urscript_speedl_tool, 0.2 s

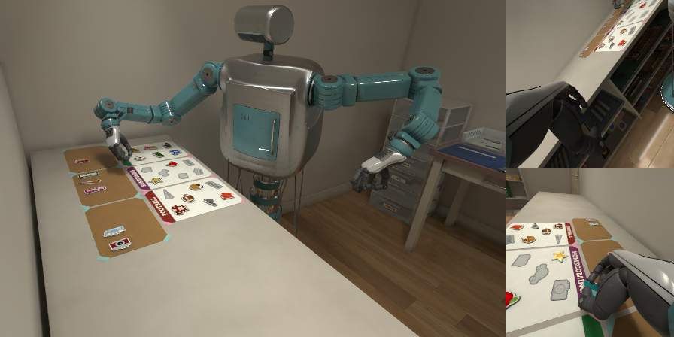R -445 490 1093, 53 85 7, -3 10 -99, 4, tips 18 33 107, 19 59 108, 7 44 68. L 358 402 767, 0 100 0, 95 0 33, 28, tips 16 -17 107, 16 -76 107, 6 -44 75. Base. Camera 535, 3 41 91, 100 -7 0

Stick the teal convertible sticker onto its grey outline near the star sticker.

speedl(in_tool([0.112, -0.005, 0.072, 0.95, -0.21, -1.56]), a=5) # right
rq_move(255) # right
set_thumb([0.000, 0.000, 0.000]) # right
set_index([0.000, 0.000, 0.000]) # right
set_middle([0.000, 0.000, 0.000]) # right
speedl(in_tool([0.000, 0.000, 0.000, 0.00, 0.00, 0.00]), a=5) # left
rq_move(180) # left
set_thumb([0.000, 0.000, 0.000]) # left
set_index([0.000, 0.000, 0.000]) # left
set_middle([0.000, 0.000, 0.000]) # left
set_base([0.000, 0.000, 0.00])
